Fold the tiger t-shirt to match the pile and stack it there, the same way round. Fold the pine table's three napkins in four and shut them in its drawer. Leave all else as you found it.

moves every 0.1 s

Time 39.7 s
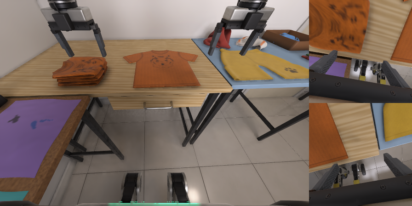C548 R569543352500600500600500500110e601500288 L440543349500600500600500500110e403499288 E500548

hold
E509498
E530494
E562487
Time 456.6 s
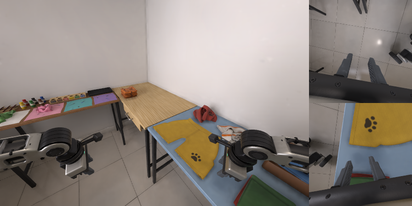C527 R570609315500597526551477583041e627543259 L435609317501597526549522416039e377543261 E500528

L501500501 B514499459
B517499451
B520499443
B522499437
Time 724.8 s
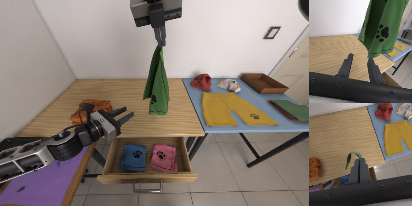C541 R508521348520585549598482492002e563492298 L475579329560519577578506438036e379560251 E500542

R499500502500508500500e491493496 L502497501505499493500
R499500502500507500500 L501497501505499494500
R499500502500507500500e491494496 L502497501504500494500
R500500502500507500500 L501497501504500494500
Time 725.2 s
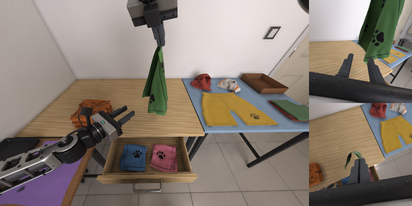C541 R507521349525585546597482481002e559489296 L476578329561508579579502439036e382567247 E500542

R500500501500506500500 L500498500504499494500
R500500501500506500500 L500498500504499494500
R500500502500506500500
R499500502500505500500
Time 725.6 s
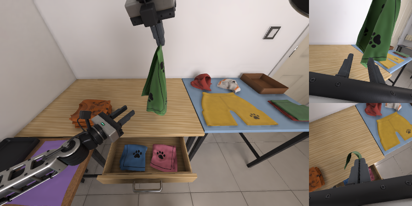C541 R507521350529585544595482473002e556489296 L476577329561501580580500439036e385574242 E500542

R500500502500504500500
R500500501500504500500e495497498
R500500501500504500500e495495496
R500500500501503500500e495495497
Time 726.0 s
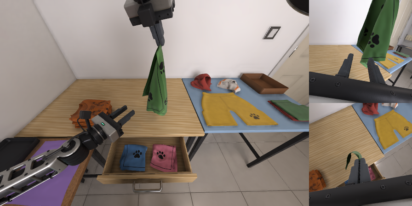C541 R507521351531585542593482467002e553488295 L476577329561500580580500439036e385574242 E500542

R500500500501502500500
hold
hold
hold
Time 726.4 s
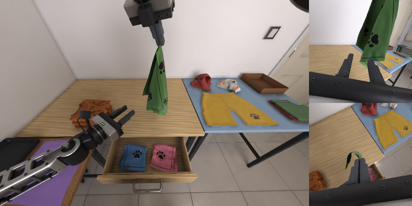C541 R507521350532585542592482466002e553488295 L476577329561500580580500439036e385574242 E500542

hold
hold
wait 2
L500499508501502500497
L501497515500505500500
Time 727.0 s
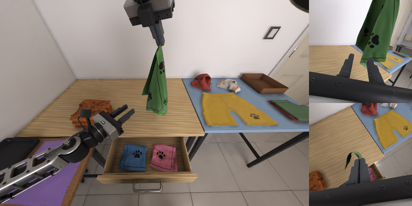C541 R507521350532585542592482466002e553488295 L476577332562500578578500438033e385574243 E500542

L502497518500506500500
L502497517500506500500
L503498515500506500500
L503498515500506500500
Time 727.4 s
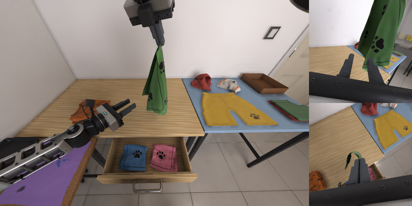C541 R507521350532585542592482466002e553488295 L477576339569500572572500431033e386573250 E500542

L504498514500506500500
L505498513500506500497
L505498512500506500500
L505499511500506500500
